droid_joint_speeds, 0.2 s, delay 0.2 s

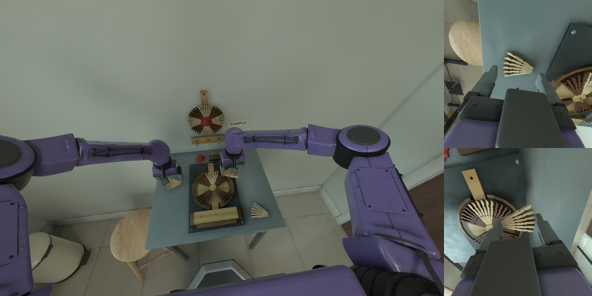R joints 100 31 66 95 -58 -82 82, 512 -103 881, 1 2 -100, 4 -100 -2, 72. L joints 116 26 36 94 -47 -59 64, 522 179 846, 0 0 -100, 1 -100 0, 84. Torso joints 746. Base. Camera 129 -10 1461, 68 -9 -73, -13 -99 0

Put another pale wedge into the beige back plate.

[-0.04, -0.04, -0.08, 0.05, -0.15, 0.14, 0.09, 0.34, 0.00, 0.00, 0.00, 0.00, 0.00, 0.00, 0.00, 0.10, 0.000, 0.000, 0.000, 0.00]
